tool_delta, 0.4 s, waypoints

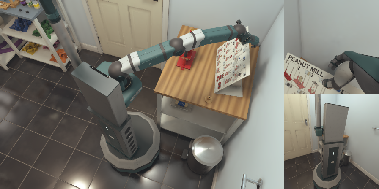R 612 1062 976, 9 91 40, 97 0 -22, 40, tips 15 19 124, 24 74 125, 6 75 125. Base. Camera 2125, -5 86 51, 100 6 0

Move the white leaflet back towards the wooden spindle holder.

R506498486t500500500i500500500m500500500 B500500500
